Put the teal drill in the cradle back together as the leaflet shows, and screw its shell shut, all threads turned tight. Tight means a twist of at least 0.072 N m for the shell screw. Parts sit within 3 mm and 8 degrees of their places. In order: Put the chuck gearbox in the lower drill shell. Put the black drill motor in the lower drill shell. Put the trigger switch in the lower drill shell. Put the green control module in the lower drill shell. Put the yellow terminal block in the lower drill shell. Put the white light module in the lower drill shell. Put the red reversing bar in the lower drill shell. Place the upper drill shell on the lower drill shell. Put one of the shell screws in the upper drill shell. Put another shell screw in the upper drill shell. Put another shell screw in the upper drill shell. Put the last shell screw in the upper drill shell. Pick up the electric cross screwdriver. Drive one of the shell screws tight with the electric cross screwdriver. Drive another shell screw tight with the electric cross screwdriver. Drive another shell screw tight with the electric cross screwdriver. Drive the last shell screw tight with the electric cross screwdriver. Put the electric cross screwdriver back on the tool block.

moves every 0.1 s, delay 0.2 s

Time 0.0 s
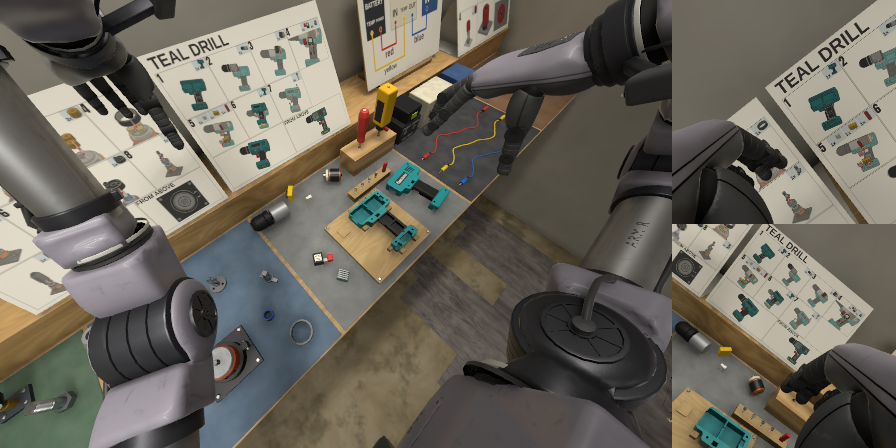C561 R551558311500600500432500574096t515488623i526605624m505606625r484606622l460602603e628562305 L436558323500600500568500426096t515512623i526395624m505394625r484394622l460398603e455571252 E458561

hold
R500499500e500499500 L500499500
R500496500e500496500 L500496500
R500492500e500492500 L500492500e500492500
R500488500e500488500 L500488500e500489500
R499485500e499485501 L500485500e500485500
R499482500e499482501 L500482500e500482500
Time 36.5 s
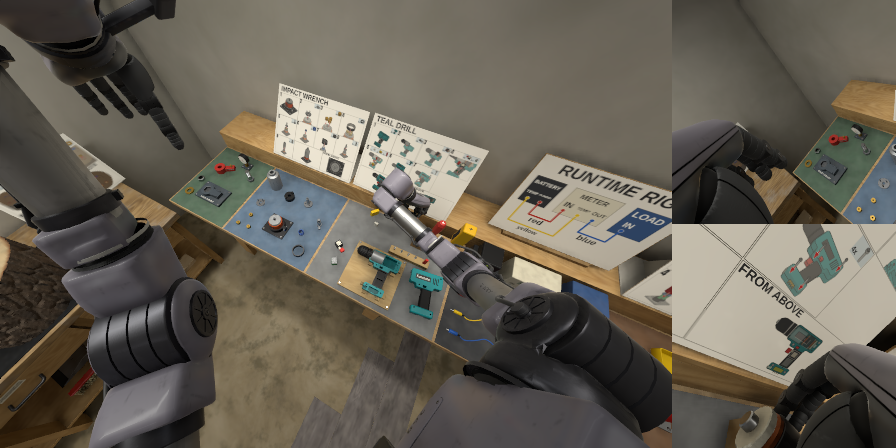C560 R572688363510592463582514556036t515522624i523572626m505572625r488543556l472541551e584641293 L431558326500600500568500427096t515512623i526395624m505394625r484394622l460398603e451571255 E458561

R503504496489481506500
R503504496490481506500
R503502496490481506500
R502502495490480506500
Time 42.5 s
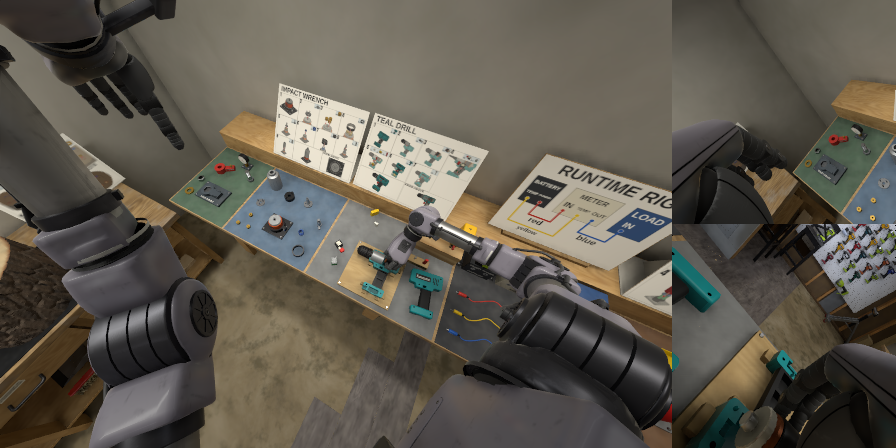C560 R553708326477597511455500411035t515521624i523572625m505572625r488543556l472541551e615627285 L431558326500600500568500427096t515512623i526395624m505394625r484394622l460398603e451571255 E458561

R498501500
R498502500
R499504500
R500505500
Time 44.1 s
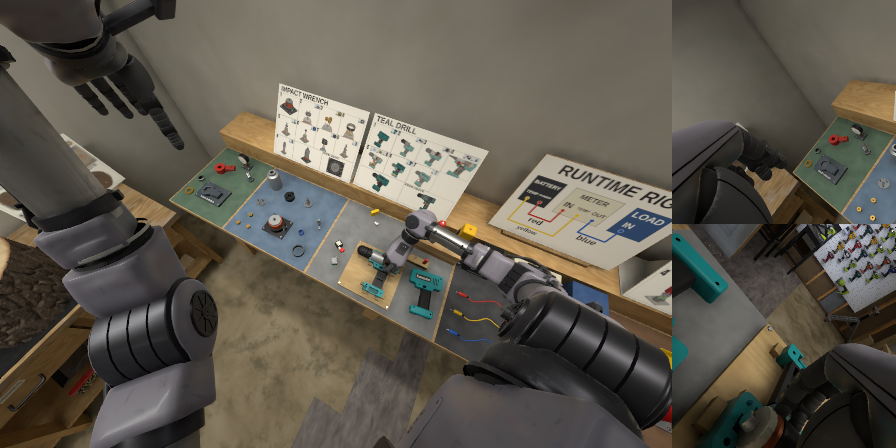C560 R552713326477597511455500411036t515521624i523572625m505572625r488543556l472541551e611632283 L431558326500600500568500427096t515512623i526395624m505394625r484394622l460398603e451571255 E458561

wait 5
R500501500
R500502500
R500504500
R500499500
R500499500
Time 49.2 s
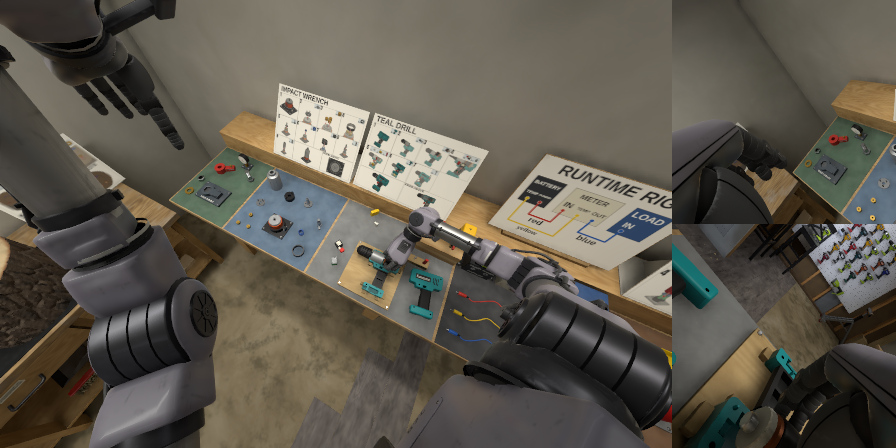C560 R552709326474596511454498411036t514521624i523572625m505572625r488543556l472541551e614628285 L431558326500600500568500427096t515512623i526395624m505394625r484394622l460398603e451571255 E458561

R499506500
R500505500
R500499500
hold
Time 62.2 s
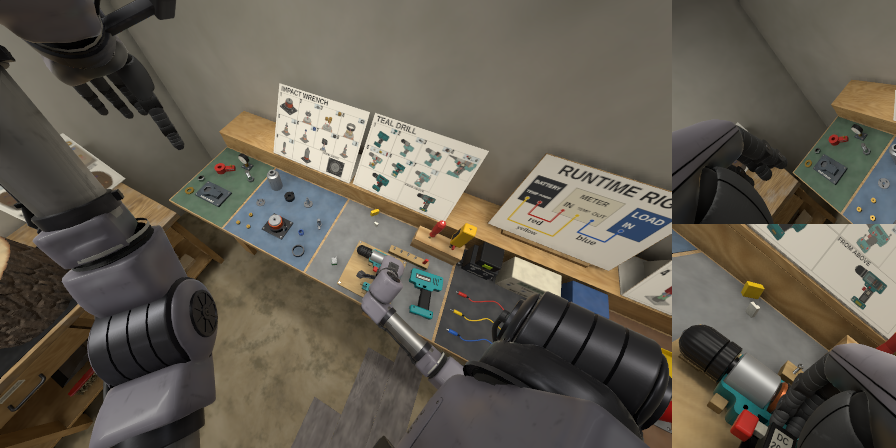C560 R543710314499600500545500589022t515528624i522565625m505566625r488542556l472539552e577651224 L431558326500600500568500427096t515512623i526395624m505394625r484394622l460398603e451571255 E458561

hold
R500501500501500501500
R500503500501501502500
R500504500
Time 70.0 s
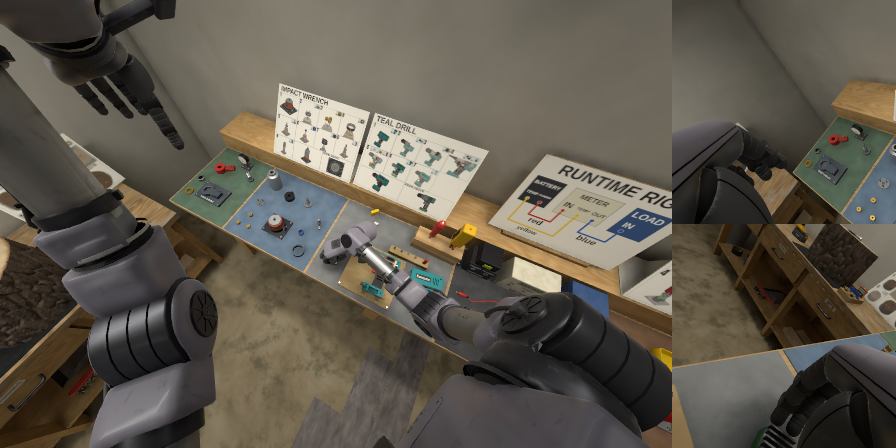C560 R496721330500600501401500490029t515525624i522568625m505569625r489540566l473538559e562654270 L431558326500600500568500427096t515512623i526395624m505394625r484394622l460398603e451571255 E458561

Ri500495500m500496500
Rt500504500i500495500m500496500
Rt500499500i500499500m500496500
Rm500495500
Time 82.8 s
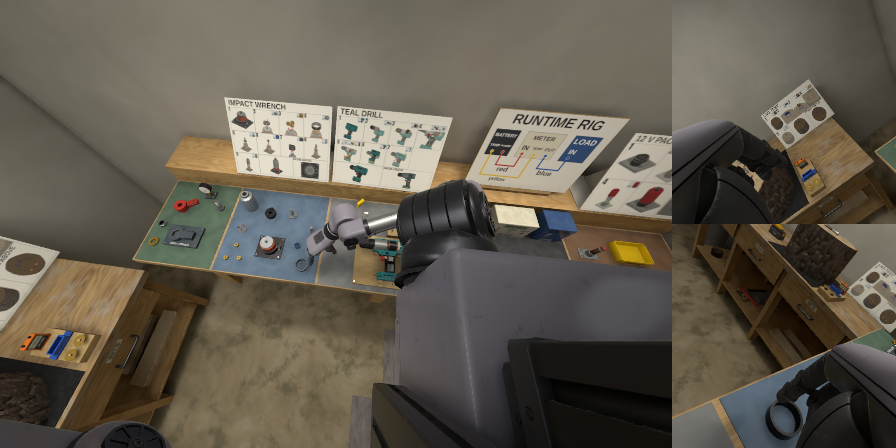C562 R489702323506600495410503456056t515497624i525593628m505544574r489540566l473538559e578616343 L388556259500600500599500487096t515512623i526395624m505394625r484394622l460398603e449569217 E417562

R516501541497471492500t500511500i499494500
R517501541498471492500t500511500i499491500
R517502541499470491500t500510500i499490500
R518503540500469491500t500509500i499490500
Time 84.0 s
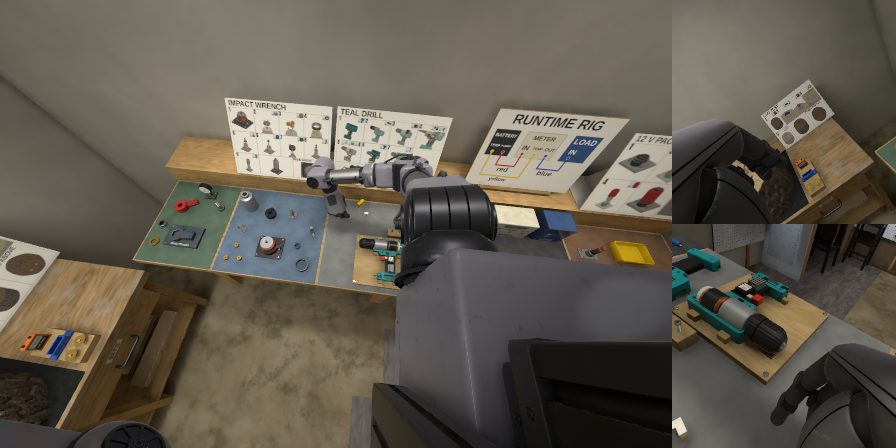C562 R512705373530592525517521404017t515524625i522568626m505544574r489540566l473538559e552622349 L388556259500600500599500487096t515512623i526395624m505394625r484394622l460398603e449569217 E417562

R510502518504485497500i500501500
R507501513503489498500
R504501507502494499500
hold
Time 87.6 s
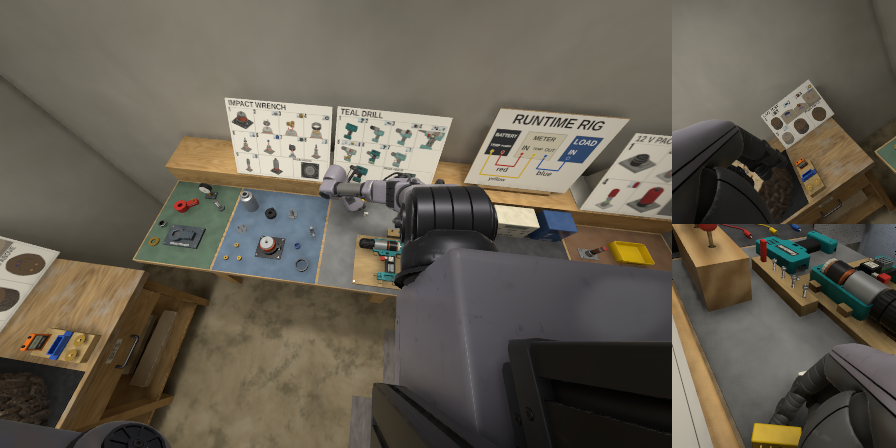C562 R529720391525587542550526417008t513530624i522562626m505544570r489540562l473538556e549631341 L388556259500600500599500487096t515512623i526395624m505394625r484394622l460398603e449569217 E417562

hold
R499493500t506521493m500500497r500501497l500501498
R497479499
R495472495500494500500m500500497r500501498l500501498
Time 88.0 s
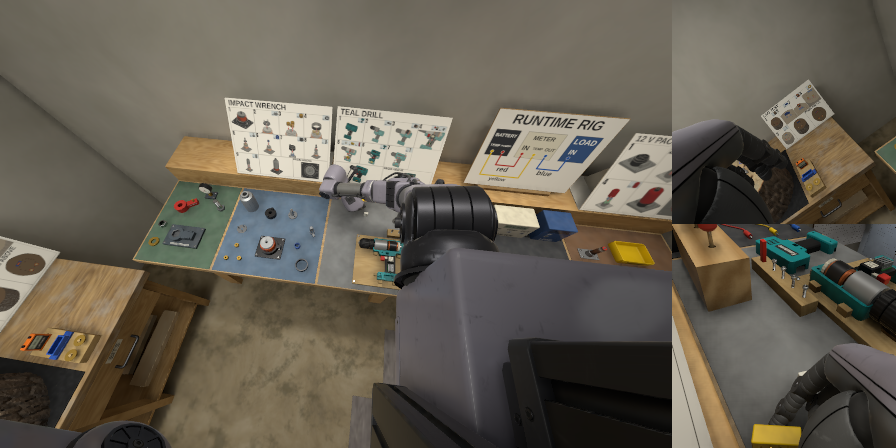C562 R529719391525587542550526417008t513530624i522561626m505544567r489540559l473538554e550631341 L388556259500600500599500487096t515512623i526395624m505394625r484394622l460398603e449569217 E417562

R493477490500484500500
R491487485500476499500
R489494484500470499500m500501499r500502499l500501499
R488499483500469500500
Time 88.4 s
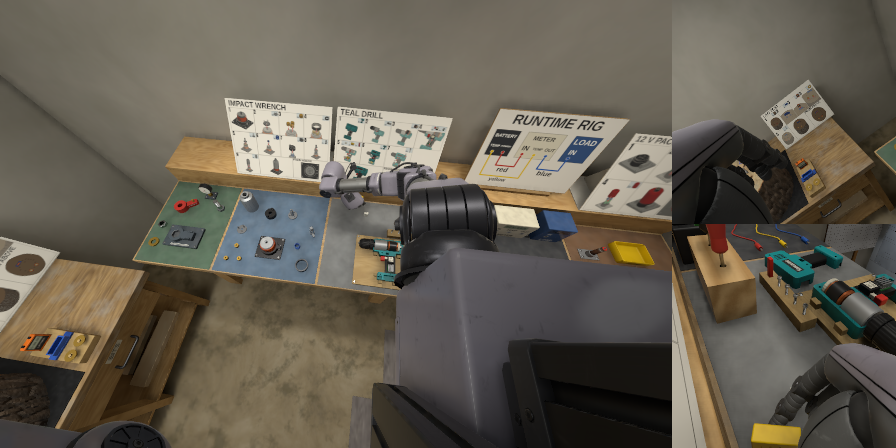C562 R527710388519587545559526424008t513530624i522561626m505544564r488541557l473539552e558625345 L388556259500600500599500487096t515512623i526395624m505394625r484394622l460398603e449569217 E417562

R489503484500470500500
R490508486500473500500
R492514489500479500500
R495518493500487500500
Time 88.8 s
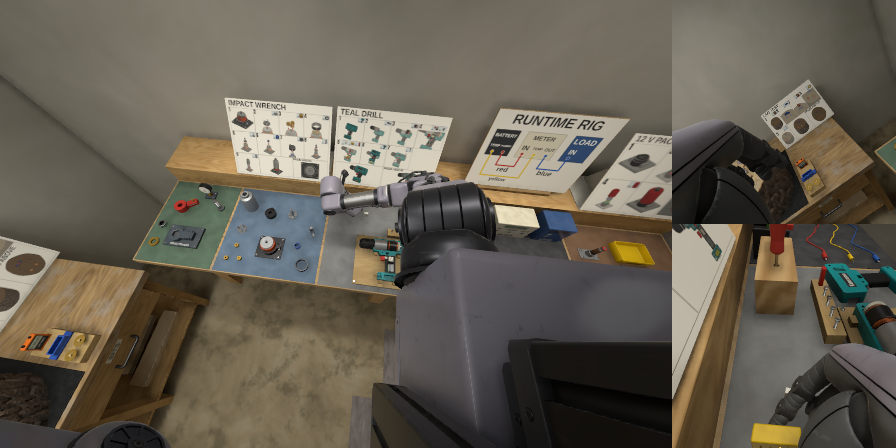C562 R520710381495587549589526462008t513530624i522561626m505545563r488543556l472540551e566630336 L388556259500600500599500487096t515512623i526395624m505394625r484394622l460398603e449569217 E417562

R498518497500495500500
R499514500
R500506500
hold
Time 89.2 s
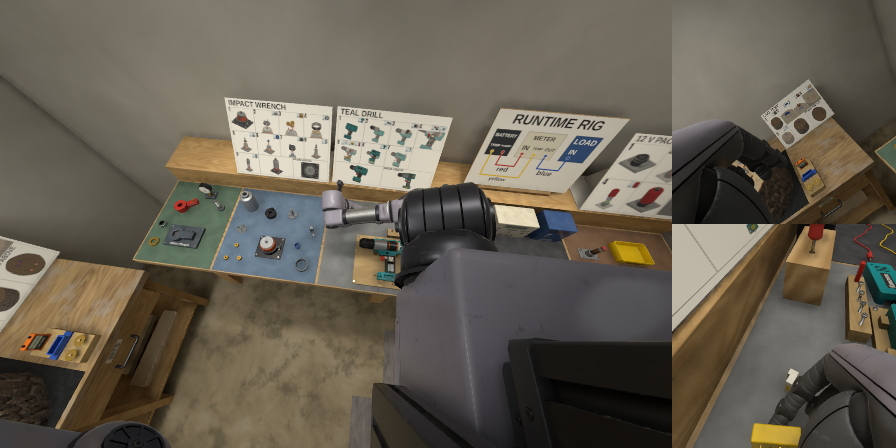C562 R518716378488587547594526477008t513530624i522561626m505545563r488543556l472540551e565635330 L388556259500600500599500487096t515512623i526395624m505394625r484394622l460398603e449569217 E417562

Rt506521493
hold
R500502500
R500504500
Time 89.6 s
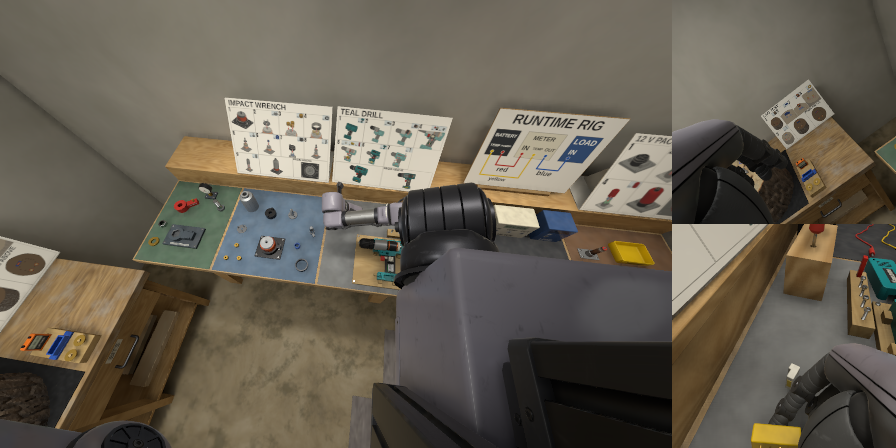C562 R518718378488587547594526477008t514530624i522561626m505545563r488543556l472540551e564636329 L388556259500600500599500487096t515512623i526395624m505394625r484394622l460398603e449569217 E417562

R500505500
R500505500
R500504500
hold
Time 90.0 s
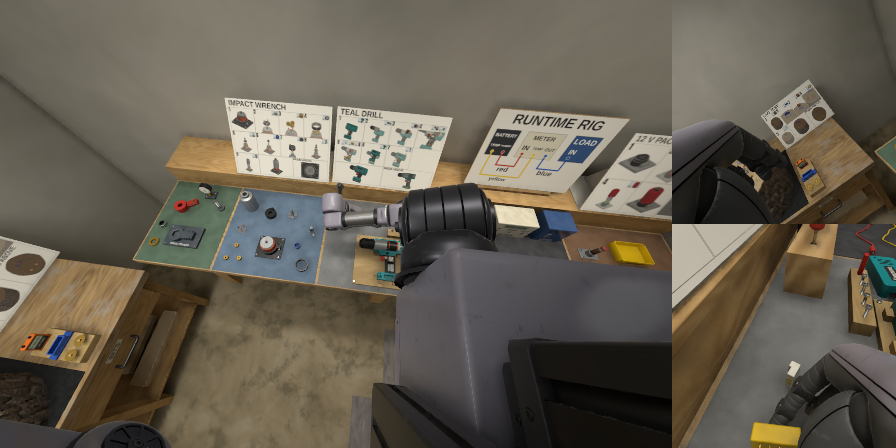C562 R518719378488587547594526477008t514530624i522561626m505545563r488543556l472540551e563637328 L388556259500600500599500487096t515512623i526395624m505394625r484394622l460398603e449569217 E417562

R500500500
R501500500
hold
hold
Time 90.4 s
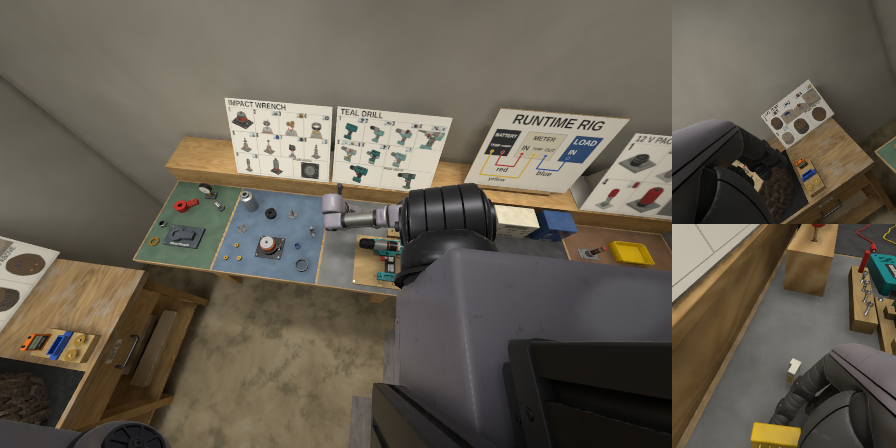C562 R518720378488587547594526477008t514530624i522561625m505545563r488543556l472540551e563638327 L388556259500600500599500487096t515512623i526395624m505394625r484394622l460398603e449569217 E417562

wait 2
Rt505518494i499482493
Rt502508498i499492497
Rt500499500i500501500
hold
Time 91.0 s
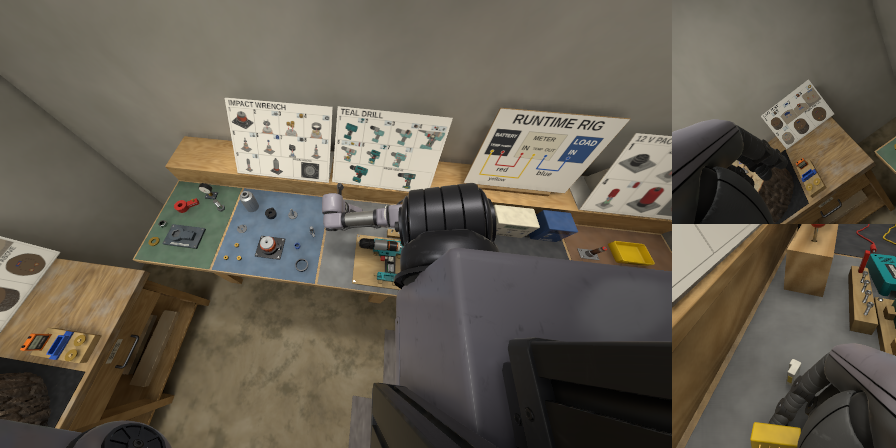C562 R518720378488587547594526477009t515529624i522561625m505545563r488543556l472540551e563638327 L388556259500600500599500487096t515512623i526395624m505394625r484394622l460398603e449569217 E417562

Ri500501500
Rt500500499
Rt500498500i500502500
Rt500495500i500506500m500499502r500499502l500499502
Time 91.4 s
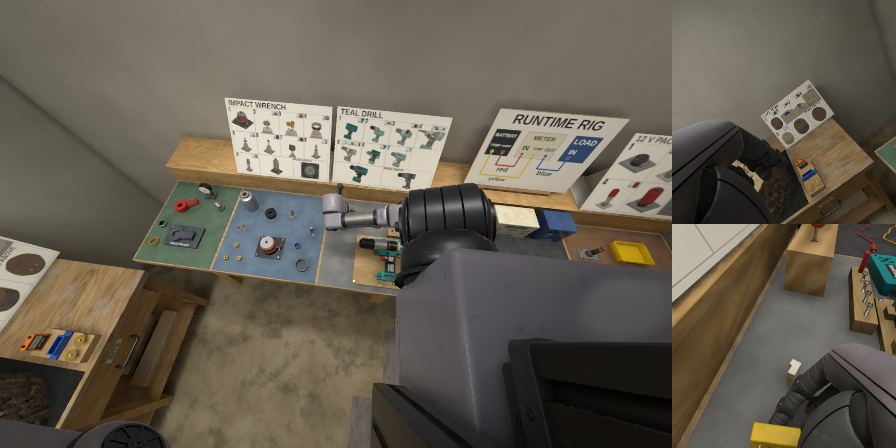C562 R518720378488587547594526477012t514527624i522563626m505545563r488543556l472540551e563638327 L388556259500600500599500487096t515512623i526395624m505394625r484394622l460398603e449569217 E417562

Rt501495501i501506500m500499506r500498506l500499504
Rt501497500m500498507r500497506l500499504
Rt501500500i500501500m500499507r500498507l500499505
Rt500501500m500500505r500499505l500499504
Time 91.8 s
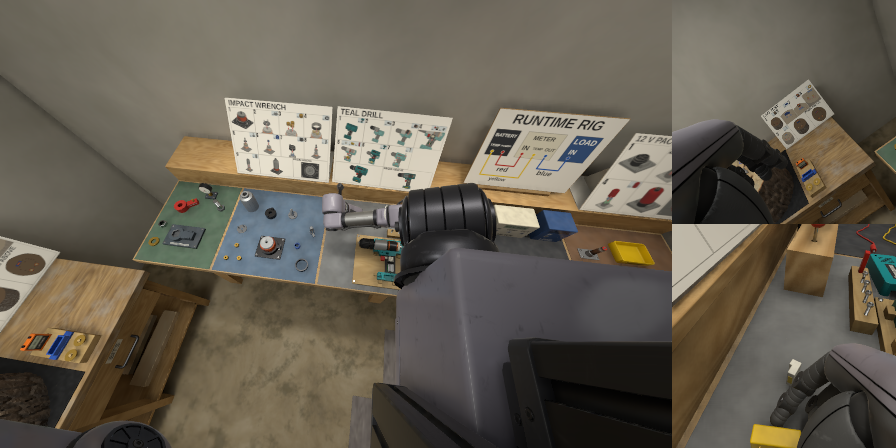C562 R518720378488587547594526477018t515523624i522569626m505544567r488542559l473539554e563638327 L388556259500600500599500487096t515512623i526395624m505394625r484394622l460398603e449569217 E417562

Rm500501504l500499503
hold
Rr500500501l500500501
hold
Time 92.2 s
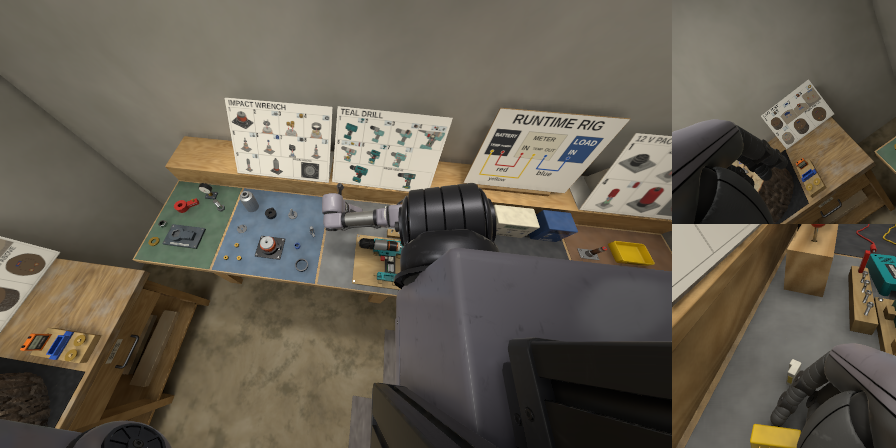C562 R518720378488587547594526477018t515524624i522569626m505543574r489540565l473538559e563638327 L388556259500600500599500487096t515512623i526395624m505394625r484394622l460398603e449569217 E417562

hold
hold
R499500500
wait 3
R500490500
R500480500
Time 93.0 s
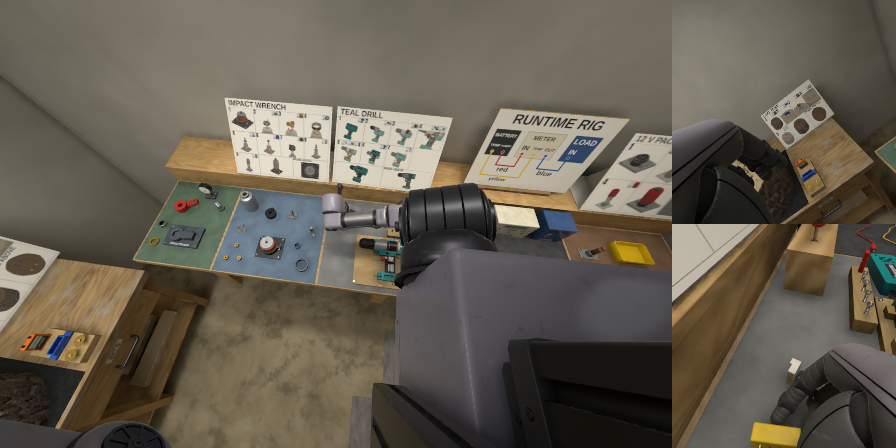C562 R518720378488587547594526477018t515524624i522569626m505544574r489540566l473538559e563638327 L388556259500600500599500487096t515512623i526395624m505394625r484394622l460398603e449569217 E417562

R500477501
R500481500
R500489500
hold
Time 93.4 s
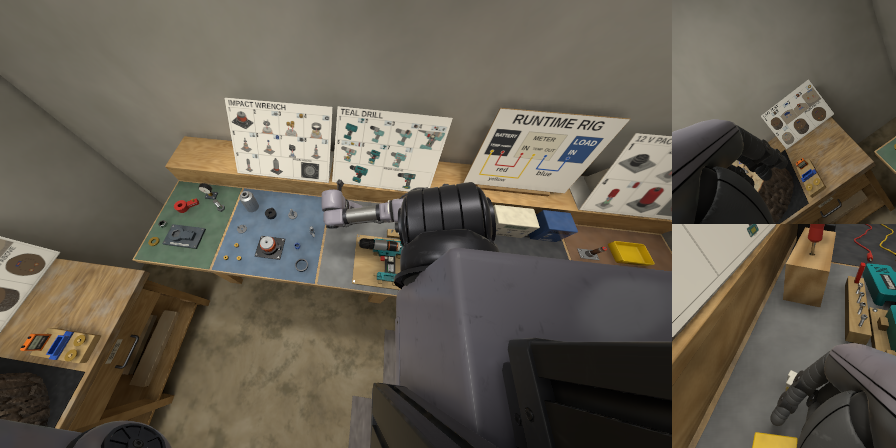C562 R518713378488587547594526477018t515524624i522569626m505544574r489540566l473538559e566633332 L388556259500600500599500487096t515512623i526395624m505394625r484394622l460398603e449569217 E417562

hold
R500488499
R499476495
R498478483
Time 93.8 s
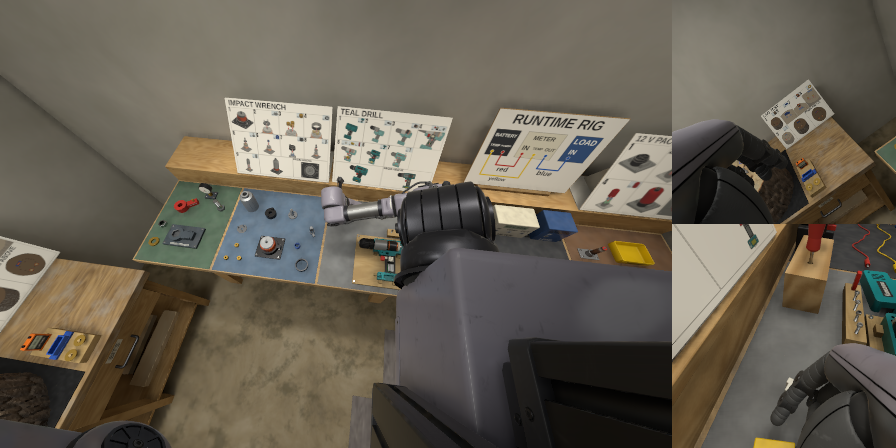C562 R518710378488587547594526477018t515524624i522569626m505544574r489540566l473538559e567631334 L388556259500600500599500487096t515512623i526395624m505394625r484394622l460398603e449569217 E417562

R496488469
R496496466
R496498472
R498500485
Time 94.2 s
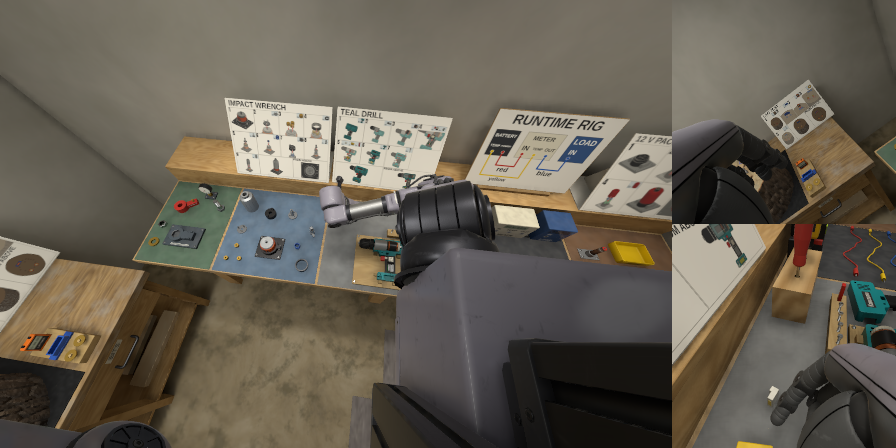C562 R517702371488587547594526477018t515524624i522569626m505544574r489540566l473538559e571628336 L388556259500600500599500487096t515512623i526395624m505394625r484394622l460398603e449569217 E417562

hold
hold
hold
B499500499
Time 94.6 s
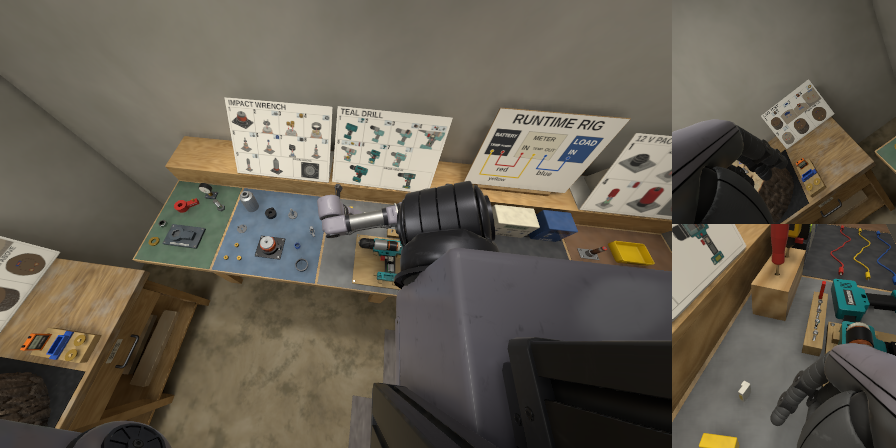C562 R516702364488587547594526476018t515524624i522569626m505544574r489540566l473538559e572633329 L388556259500600500599500487096t515512623i526395624m505394625r484394622l460398603e449569217 E417562

B495501491
R500500500 B487504476
B479506459
B471509445
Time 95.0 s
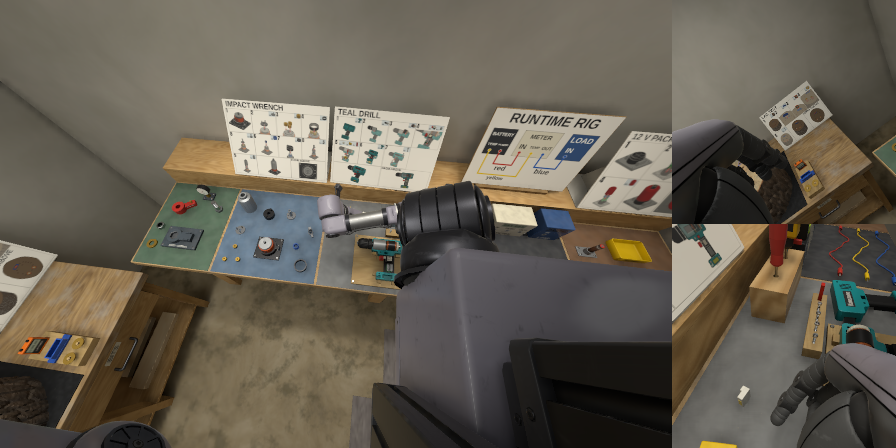C562 R520702364489587548593526474018t515524624i522569626m505544574r489540566l473538559e575633328 L390556262500600500599500485096t515512623i526395624m505394625r484394622l460398603e450569218 E417562

B466510436
B465511434
B466511435
B471509443
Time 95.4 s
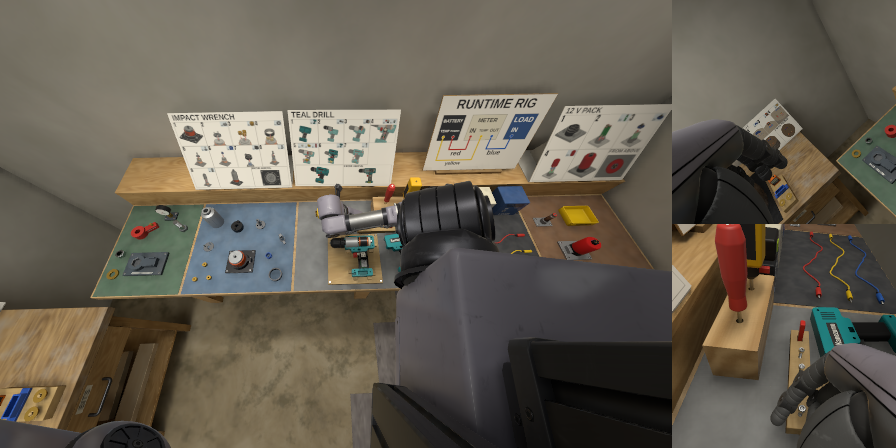C562 R522704365489587547593526474018t515524624i522569626m505544574r489540566l473538559e572634331 L392558263500600500599500485096t515512623i526395624m505394625r484394622l460398603e450571218 E417562

B476507453
B484505470
B493502487
hold
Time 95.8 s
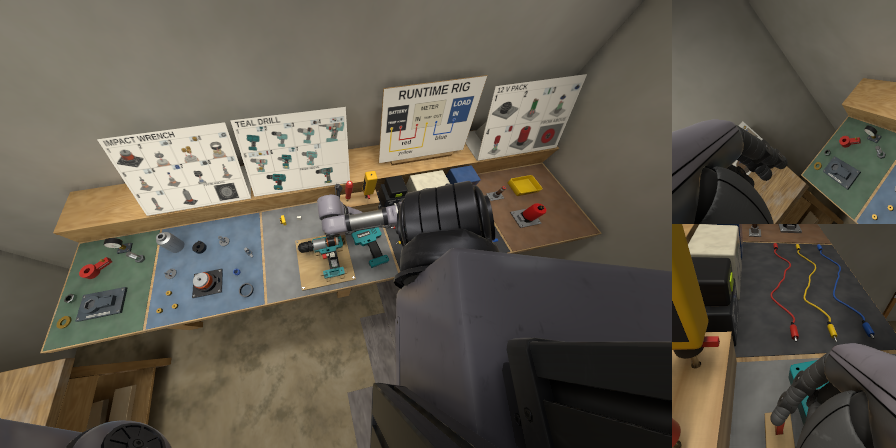C563 R519706362488587547593526476018t515524624i522569626m505544574r489540566l473538559e572637327 L390561259500600500599500486096t515512623i526395624m505394625r484394622l460398603e450574215 E417562

hold
hold
hold
hold
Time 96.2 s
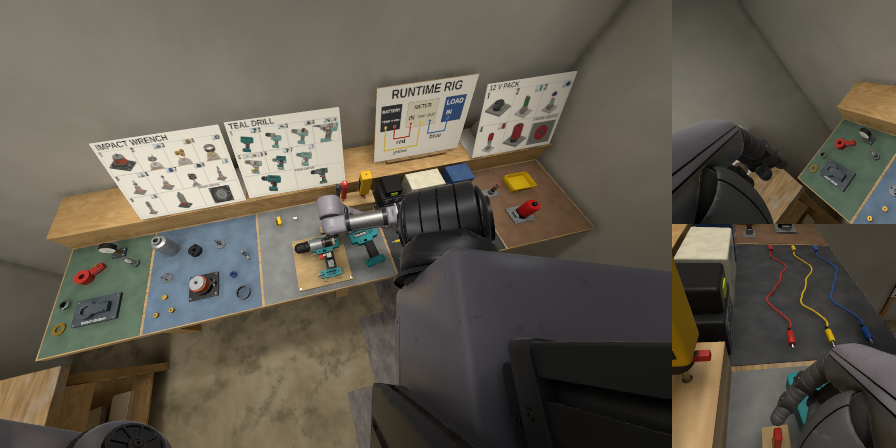C562 R512703366487587547594526478018t515524624i522569626m505544574r489540566l473538559e569634332 L387557259500600500599500489096t515512623i526395624m505394625r484394622l460398603e449571218 E417562

R495500500499508500500t500497500i500503500
R489500500498516500500t500493500i501507500
R483499500497524500500t500490500i501510500
R481500500496529499500
R478499501496532500500
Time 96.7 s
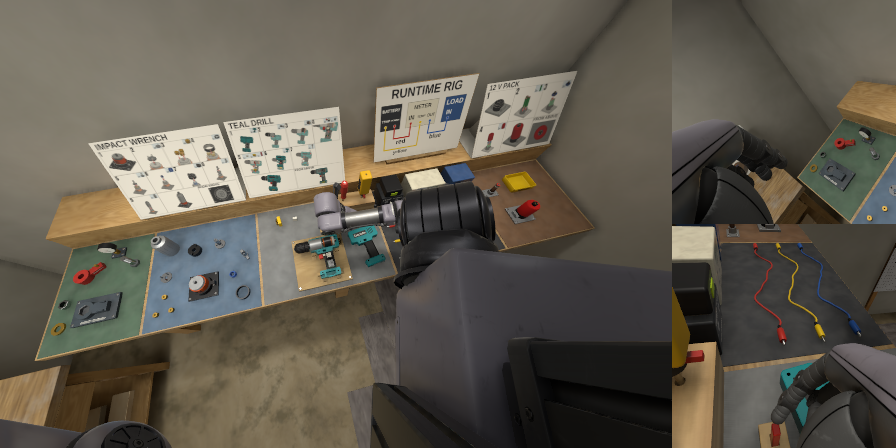C562 R510703366494588547590525463024t515520624i523574626m505544574r489540566l473538559e562635335 L387557259500600500599500489096t515512623i526395624m505394625r484394622l460398603e449571218 E417562

R479499501496532501500
R480500501496532501500
R480500501496532502500
R479500502497533502500
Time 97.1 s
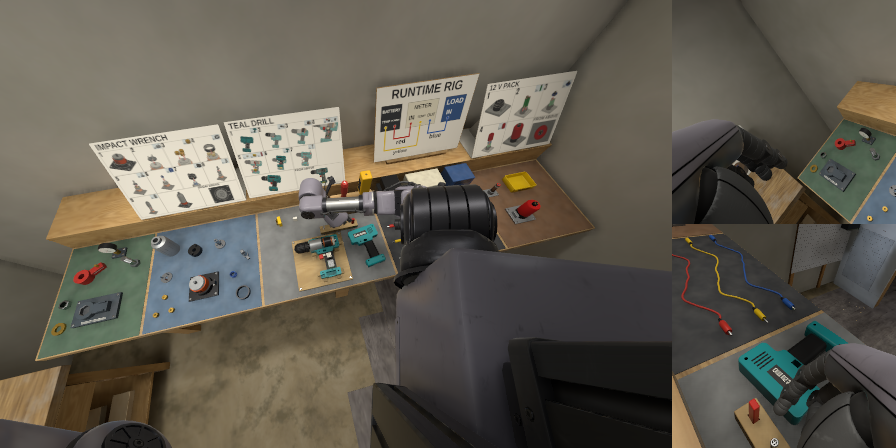C562 R503703365513590541566523428033t515514624i523579626m505544574r489540566l473538559e551635340 L387557259500600500599500489096t515512623i526395624m505394625r484394622l460398603e449571218 E417562

R480500502497532503500
R480500501497533504500
R481500502498533504500
R481500502498533504500
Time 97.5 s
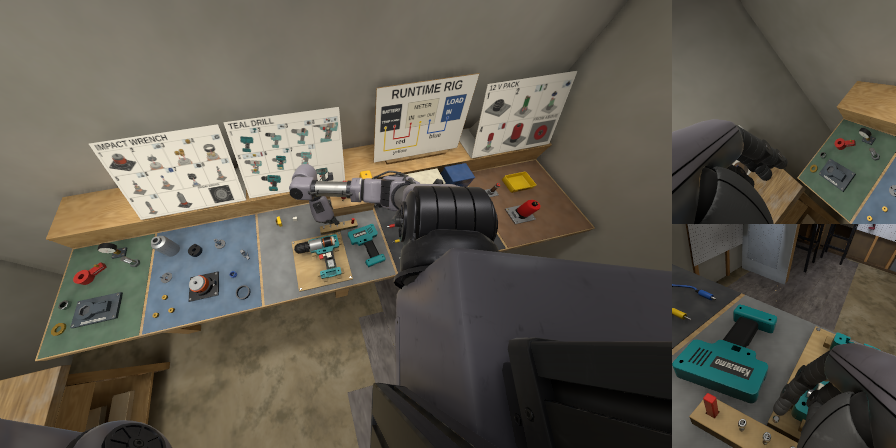C562 R494703365527593526524520405033t515514624i523579626m505544574r489540566l473538559e542632345 L387557259500600500599500489096t515512623i526395624m505394625r484394622l460398603e449571218 E417562

R481500502498532504500
R482500502499531504500
R482500501500533505500
R483501501501532505500
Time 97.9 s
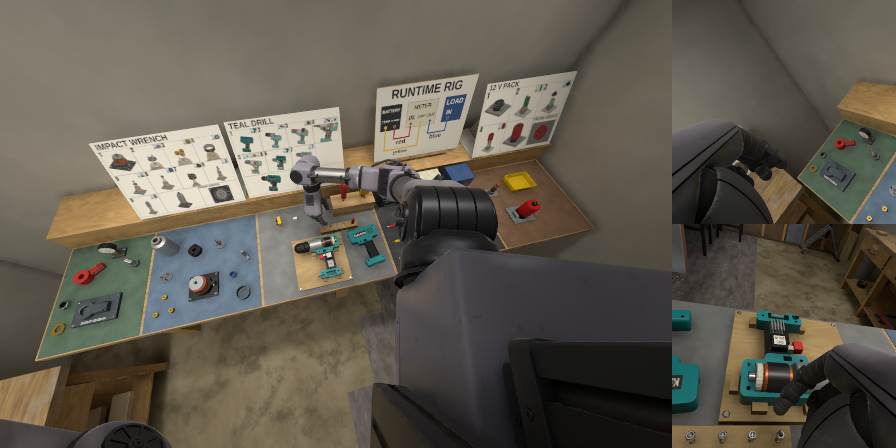C562 R485703365531595506469516406033t515514624i523579626m505544574r489540566l473538559e540625352 L387557259500600500599500489096t515512623i526395624m505394625r484394622l460398603e449571218 E417562

R482501501501532505500
R482501501501533505500
R483501500502532504500
R483501499503532504500
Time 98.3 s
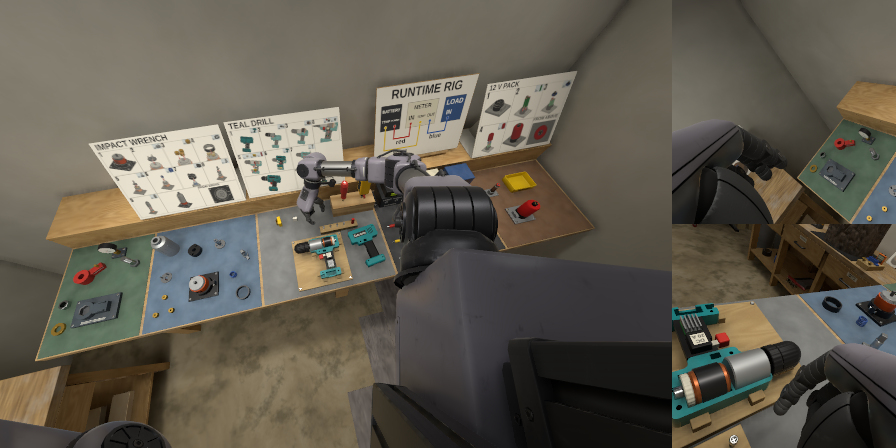C562 R477703365526596494431514429033t515514624i523579626m505544574r489540566l473538559e545621355 L387557259500600500599500489096t515512623i526395624m505394625r484394622l460398603e449571218 E417562

R483501499503533504500
R484501500504532504500
R483501499504532503500
R482501498504532503500
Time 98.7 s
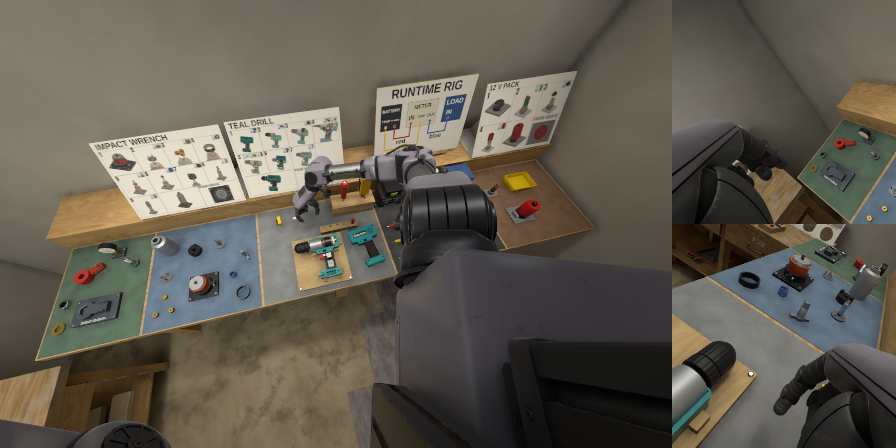C562 R468703365515598485404511476033t515514624i523579626m505544574r489540566l473538559e553618355 L387557259500600500599500489096t515512623i526395624m505394625r484394622l460398603e449571218 E417562

R482501498505532503500
R482501498505533502500
R482500498506533501500
R481500498506532501500
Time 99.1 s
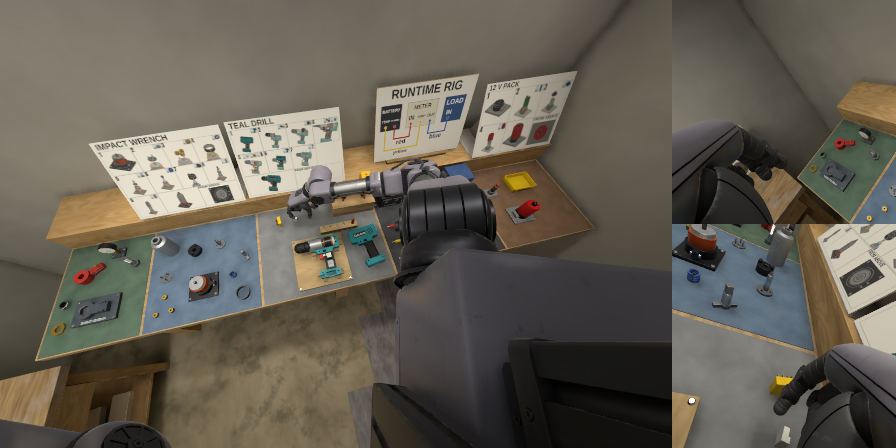C562 R461703365506599485402508519033t515514624i523579626m505544574r489540566l473538559e556626348 L387557259500600500599500489096t515512623i526395624m505394625r484394622l460398603e449571218 E417562

R482500498506532500500
R482500498505532499500
R481500498505533499500
R482500499505532498500
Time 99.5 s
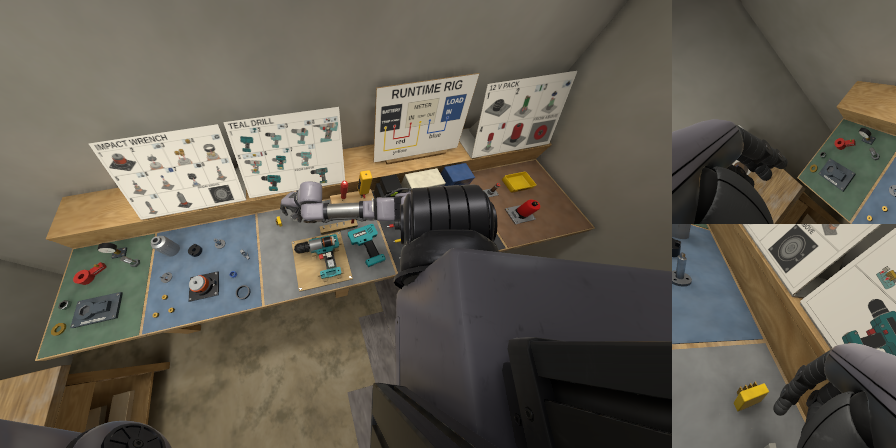C562 R453703365499599490423505563033t515514624i523579626m505544574r489540566l473538559e551640333 L387557259500600500599500489096t515512623i526395624m505394625r484394622l460398603e449571218 E417562

R482499498505530497500
R484499498504525497500
R487500498504521497500
R491500499503516498500
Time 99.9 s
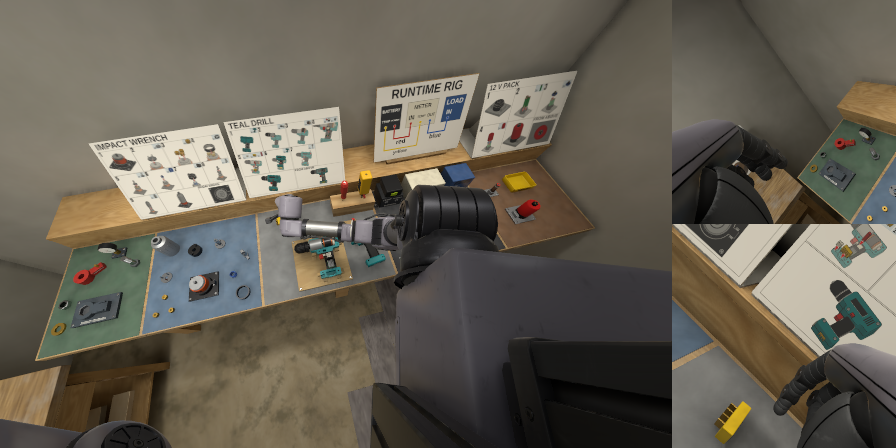C562 R445703364497600496461503592033t515514624i523579626m505544574r489540566l473538559e534649318 L387557259500600500599500489096t515512623i526395624m505394625r484394622l460398603e449571218 E417562

R494499499502511498500
hold
R499500500
R500501500500500500500
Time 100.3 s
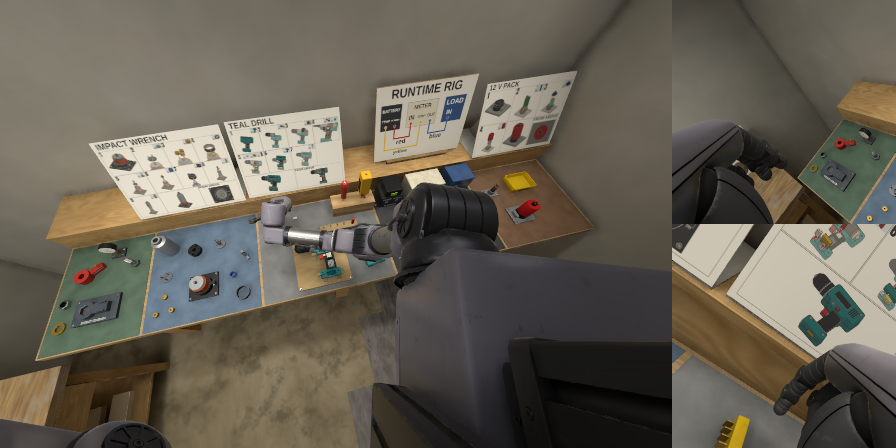C562 R440703364500600500485500599033t515514624i523579626m505544574r489540566l473538559e522650312 L387557259500600500599500489096t515512623i526395624m505394625r484394622l460398603e449571218 E417562

hold
R499501500
R496509504500499500500
R492518508500498500500
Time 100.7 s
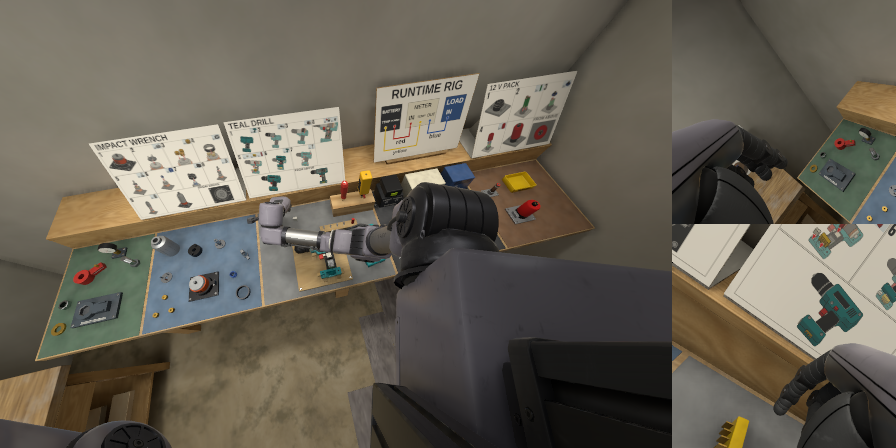C562 R440703364500600500486500599033t515514624i523579626m505544574r489540566l473538559e521650312 L387557259500600500599500489096t515512623i526395624m505394625r484394622l460398603e449571218 E417562

R491522509500498500500
R492522508500498500500
R494520506
R497517503501499501500
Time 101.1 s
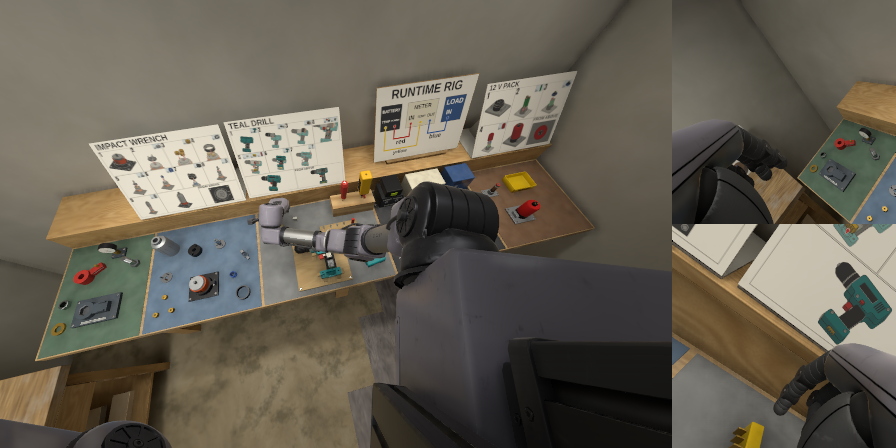C562 R437711367500600500484500599033t515514624i523579626m505544574r489540566l473538559e517649312 L387557259500600500599500489096t515512623i526395624m505394625r484394622l460398603e449571218 E417562

R499512501
R501510500500500500500
hold
R500501500
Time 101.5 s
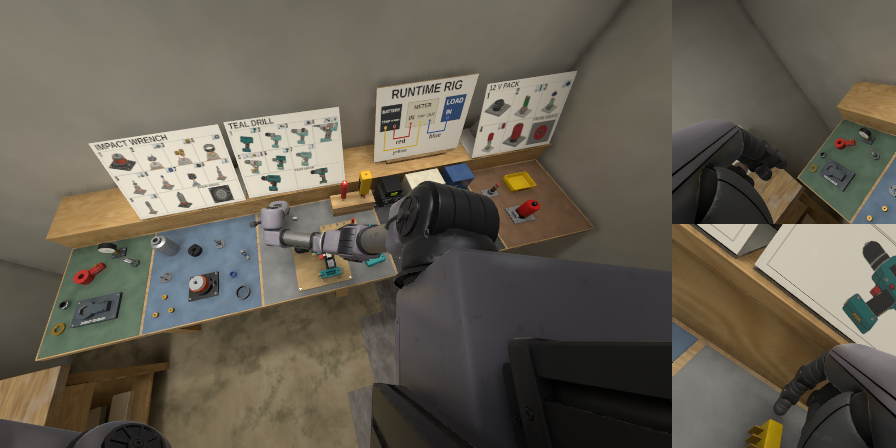C562 R436718368500600500483500598033t515514624i523579626m505544574r489540566l473538559e513648311 L387557259500600500599500489096t515512623i526395624m505394625r484394622l460398603e449571218 E417562

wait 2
Rt500505500i500497500
Rt500506500i499495500
Rt500506500
Rt500504500i499495500
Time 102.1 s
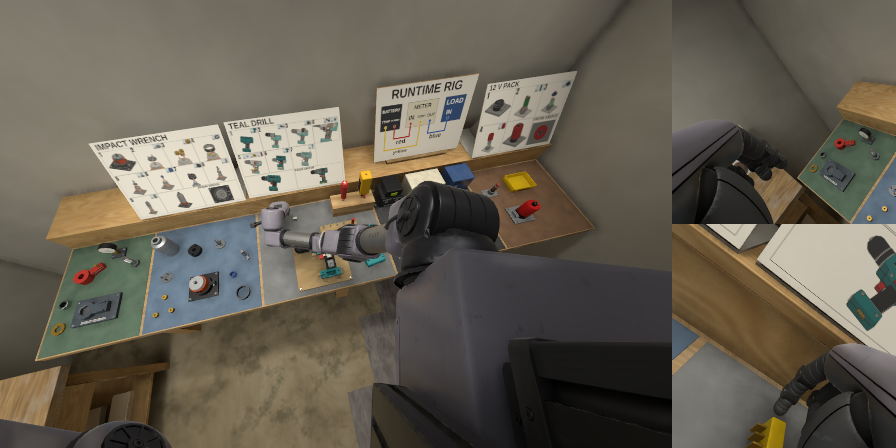C562 R436719368500600500483500598032t515514624i523579626m505544574r489540566l473538559e512648311 L387557259500600500599500489096t515512623i526395624m505394625r484394622l460398603e449571218 E417562

Rt500504500i499495500
Ri500495500
Rt500504500i500495500
Rt500503499
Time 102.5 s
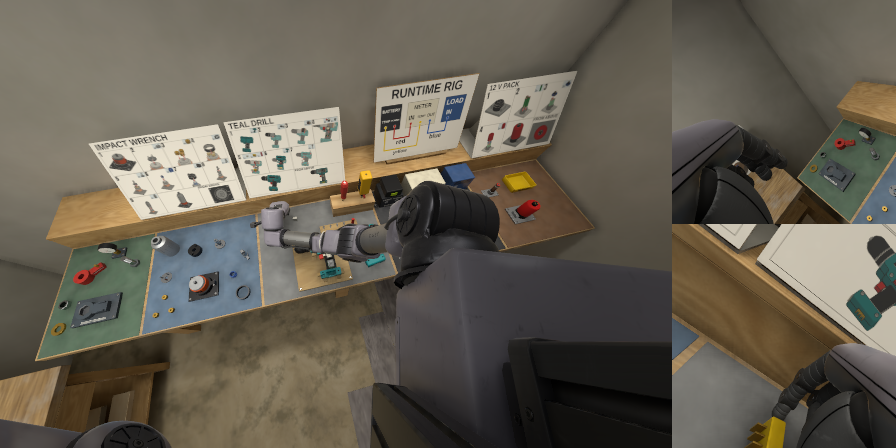C562 R436719368500600500483500598023t515520624i523572626m505544574r489540566l473538559e512648311 L387557259500600500599500489096t515512623i526395624m505394625r484394622l460398603e449571218 E417562

Rt501512498i499488497m500500498r500500498l500500498
Rt502519495i499481494m500500497r500500497
Rt502521494i498479493m500500497l500500497
Rt503523494i498479493m500500497r500500497
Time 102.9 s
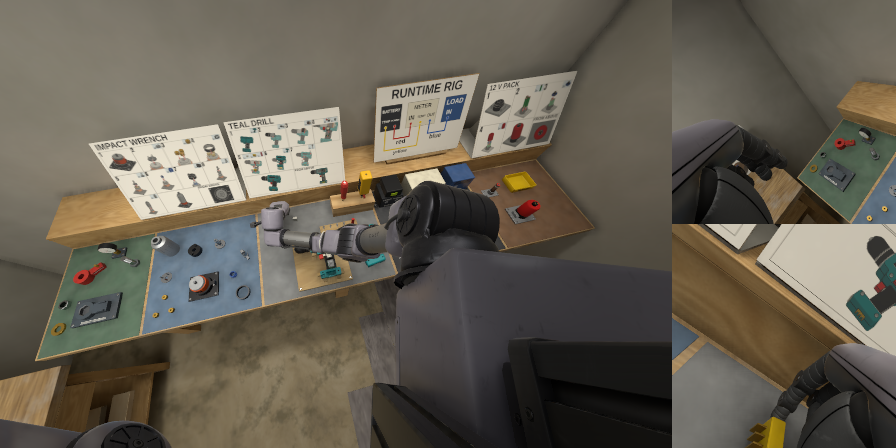C562 R436719368500600500483500598020t514522624i522569626m505544572r489540564l473538558e512648311 L387557259500600500599500489096t515512623i526395624m505394625r484394622l460398603e449571218 E417562

Rm500500497r500500497l500500498
Rm500500497l500500498
Rt505522494m500500497r500500497l500500498
R500492500
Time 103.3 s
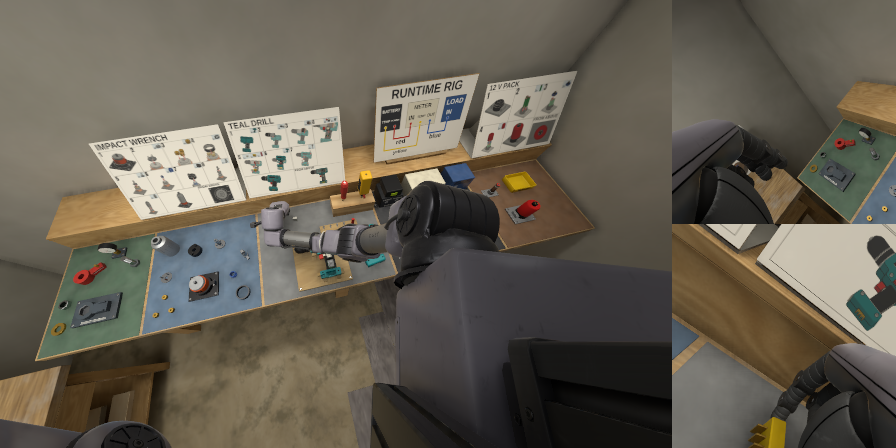C562 R436719368500600500483500598019t513523624i522569625m505544569r489540561l473538555e512648311 L387557259500600500599500489096t515512623i526395624m505394625r484394622l460398603e449571218 E417562

R499478500m500500497r500501497l500501498
R505466496500496500500
R514458486500489500500m500500497r500501498l500501498
R527466473500481499500
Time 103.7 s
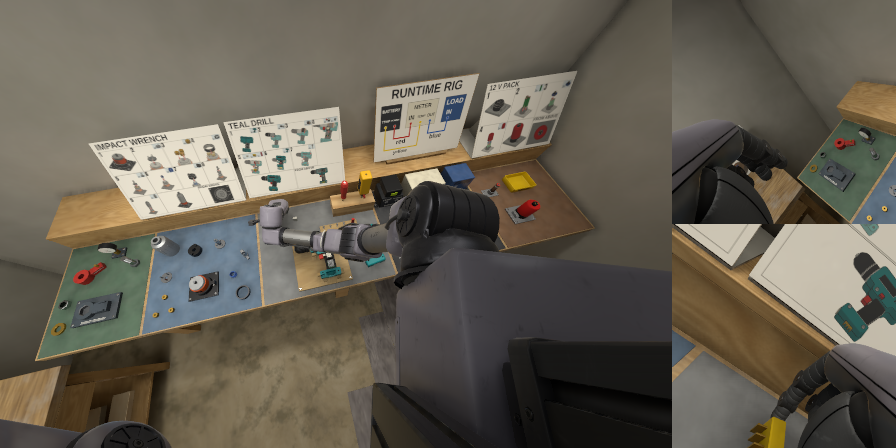C562 R435712368500600500482500598019t514523624i522569625m505544566r488541558l473538553e514649312 L387557259500600500599500489096t515512623i526395624m505394625r484394622l460398603e449571218 E417562

R537481462500474499500
R543494457499470500500m500501499r500501499l500501499
R544499455499468500500
R544500455499468500500
